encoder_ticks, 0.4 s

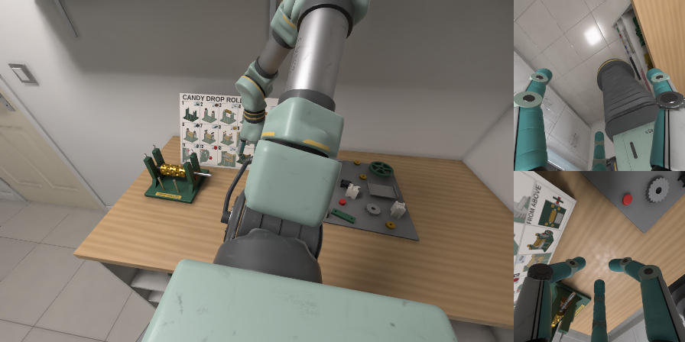R joints 13 138 -70 118 -60 41 45, 135 -601 162, -1 -2 -100, -8 100 -2, 37, tips 0 -31 145, 21 12 145, -20 12 145. L joints 129 10 -94 75 -99 129 -68, 452 12 433, 0 0 -100, 0 -100 0, 142, tips 0 82 147, 71 -41 147, -71 -41 147. Torso joints 401. Base. Head -80 42. Camera 39 -85 582, 13 -73 -67, -98 -18 0
2191,3623,1251,3392,1365,2510,2555,37,0,-31,145,21,12,145,-20,12,145,3516,2165,980,2902,917,3511,1269,142,0,82,147,71,-41,147,-71,-41,147,401,0,0,2048,1139,2526

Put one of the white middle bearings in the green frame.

2309,3643,985,3376,1414,2441,2576,35,0,-28,146,22,12,146,-21,13,146,3516,2165,980,2902,916,3511,1269,142,0,82,147,71,-41,147,-71,-41,147,401,0,0,2048,1140,2527
